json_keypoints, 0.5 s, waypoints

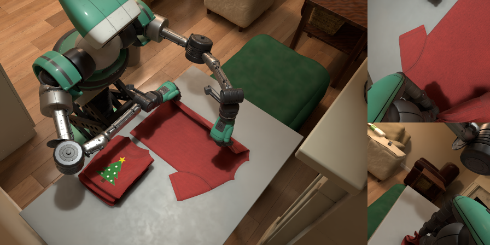R 354 121 828, 2 42 -91, 5 91 42, 0, tips 14 40 125, 22 52 126, 2 49 124, -13 47 122, -27 49 109. L 661 57 884, 20 41 -89, 4 91 42, 0, tips 13 -45 124, 22 -51 126, 3 -53 127, -12 -47 122, -27 -49 109. Base. Camera 897 -596 1952, -31 47 -83, 79 61 5
{"right": {"points": [351.9, 70.8, 937.3, 353.3, 112.4, 824.3, 354.2, 130.5, 832.7], "thumb": [14.2, 40.2, 125.0], "index": [21.7, 52.0, 126.2], "middle": [2.1, 49.2, 124.4], "ring": [-12.5, 46.9, 122.0], "little": [-27.2, 48.7, 109.2]}, "left": {"points": [637.9, 8.6, 990.6, 661.9, 66.6, 887.8, 661.1, 48.4, 879.3], "thumb": [13.5, -45.2, 124.1], "index": [22.5, -50.5, 125.8], "middle": [3.3, -53.5, 126.7], "ring": [-12.4, -47.0, 121.9], "little": [-27.1, -48.6, 109.3]}, "base": [0.0, 0.0, 0.000]}

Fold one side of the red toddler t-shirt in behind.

{"right": {"points": [351.9, 53.3, 922.3, 353.7, 103.2, 812.8, 354.5, 120.6, 822.5], "thumb": [20.2, 79.3, 103.7], "index": [18.5, 28.4, 115.0], "middle": [4.6, 40.5, 119.4], "ring": [-12.5, 46.8, 122.0], "little": [-27.1, 48.6, 109.2]}, "left": {"points": [634.7, -32.5, 952.4, 660.3, 32.9, 854.6, 659.4, 15.5, 844.8], "thumb": [19.5, -79.8, 104.5], "index": [18.3, -29.5, 115.3], "middle": [4.8, -40.4, 120.1], "little": [-27.0, -48.6, 109.3]}, "base": [-0.3, -0.1, 0.000]}
